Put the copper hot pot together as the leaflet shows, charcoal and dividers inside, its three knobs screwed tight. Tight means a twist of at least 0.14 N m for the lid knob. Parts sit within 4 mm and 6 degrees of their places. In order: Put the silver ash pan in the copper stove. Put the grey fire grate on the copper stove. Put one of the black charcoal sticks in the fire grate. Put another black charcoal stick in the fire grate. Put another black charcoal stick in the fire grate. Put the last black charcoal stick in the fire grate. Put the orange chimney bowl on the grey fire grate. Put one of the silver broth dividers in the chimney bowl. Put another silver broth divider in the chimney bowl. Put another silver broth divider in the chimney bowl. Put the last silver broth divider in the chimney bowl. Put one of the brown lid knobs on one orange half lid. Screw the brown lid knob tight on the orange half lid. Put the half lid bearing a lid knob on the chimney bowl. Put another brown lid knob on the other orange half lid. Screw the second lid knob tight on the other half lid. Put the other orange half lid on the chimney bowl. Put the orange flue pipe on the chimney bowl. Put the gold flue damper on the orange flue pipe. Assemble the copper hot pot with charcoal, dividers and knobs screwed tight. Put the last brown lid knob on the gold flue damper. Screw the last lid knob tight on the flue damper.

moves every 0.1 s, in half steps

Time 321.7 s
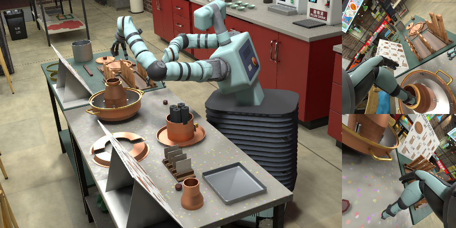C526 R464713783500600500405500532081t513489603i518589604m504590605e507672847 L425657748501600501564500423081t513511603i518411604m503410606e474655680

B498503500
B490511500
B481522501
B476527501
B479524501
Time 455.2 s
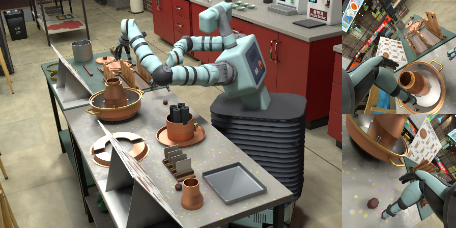C526 R470713768500600500405500532081t513489603i518589604m504590605e512672833 L431657732500600501565500424081t513511603i518411604m503410606e480655665

hold
hold
B501499500
B506493500
B516483500
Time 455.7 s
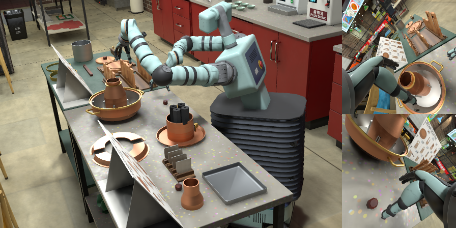C526 R469713769500600500405500532081t513489603i518589604m504590605e511672834 L431657733500600501565501424081t513511603i518411604m503410606e479655667

B523475500
B524473499
B518479499
hold
L511492481
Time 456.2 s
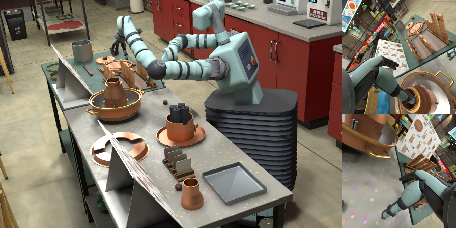C526 R463714785501600499405501532081t513489603i518589604m504590605e506672848 L425658751501600499565499424081t513511603i518411604m503410606e475655680

hold
hold
hold
hold
hold
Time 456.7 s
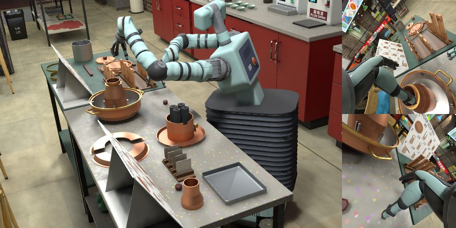C526 R464714784500600500405500532081t513489603i518589604m504590605e507672848 L425658749501600500565500424081t513511603i518411604m503410606e474655681

hold
hold
hold
hold
hold
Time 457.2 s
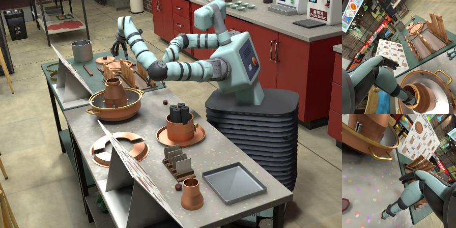C526 R464714783500600500405500532081t513489603i518589604m504590605e507672848 L426657748501600501565500424081t513511603i518411604m503410606e475655680

hold
hold
hold
hold
hold
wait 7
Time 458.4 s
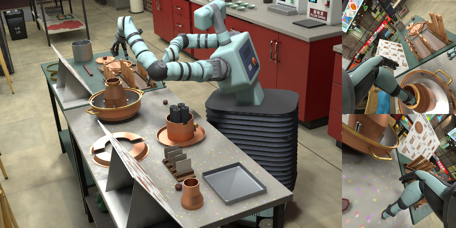C526 R464714783500600500405500532081t513489603i518589604m504590605e507672848 L426657748501600501565500424081t513511603i518411604m503410606e475655680

B499501500
B494507500
B485517500
B477525499
B476526499
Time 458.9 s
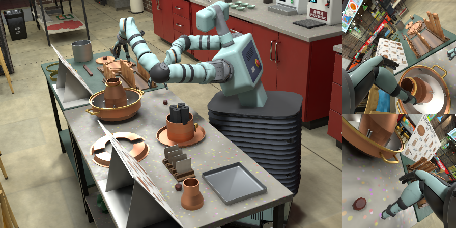C526 R468713773500600500405500532081t513489603i518589604m504590605e510671839 L430657738500600500564500424081t513511603i518411604m503410606e478655672

B482520500
hold
hold
hold
hold
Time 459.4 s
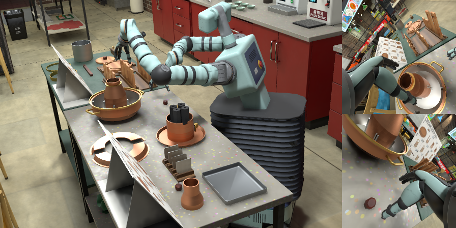C526 R469714770500600499405501532081t513489603i518589604m504590605e512672834 L430658735501600500564499424081t513511603i518411604m503410606e479655666

hold
hold
hold
hold
hold
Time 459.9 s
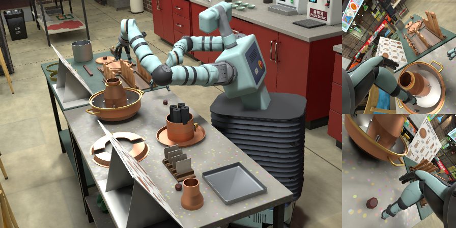C526 R469714769500600500405500532081t513489603i518589604m504590605e512672833 L431658734501600500565500424081t513511603i518411604m503410606e480655666

hold
hold
hold
hold
B502498500
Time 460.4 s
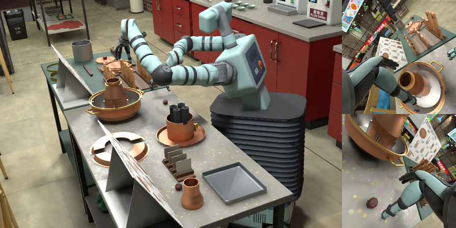C526 R470714768500600500405500532081t513489603i518589604m504590605e512672833 L431657733501600501565500424081t513511603i518411604m503410606e480655666

B510490500
B520481500
B525475500
B523477500
B514486500
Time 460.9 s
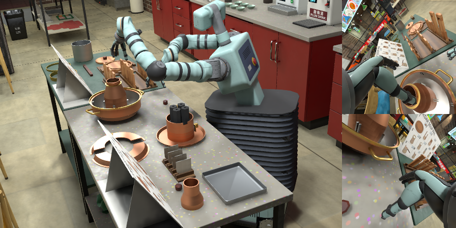C526 R463714784501600499405501532081t513489603i518589604m504590605e507672846 L424658750501600500564499424081t513511603i518411604m503410606e474655679

hold
hold
hold
hold
hold
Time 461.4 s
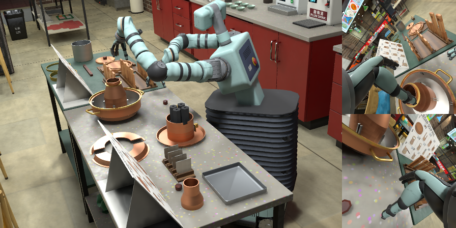C526 R464713782500600500405500532081t513489603i518589604m504590605e506672847 L425657747500600501565500424081t513511603i518411604m503410606e474655680

hold
hold
hold
hold
hold
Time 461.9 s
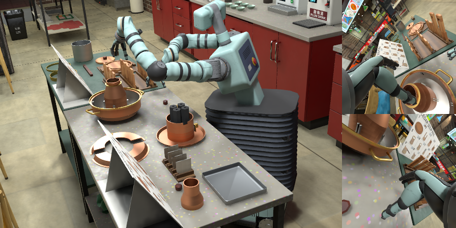C526 R464713782500600500405500532081t513489603i518589604m504590605e506672847 L425657747500600501565500424081t513511603i518411604m503410606e474655680

hold
hold
hold
hold
hold
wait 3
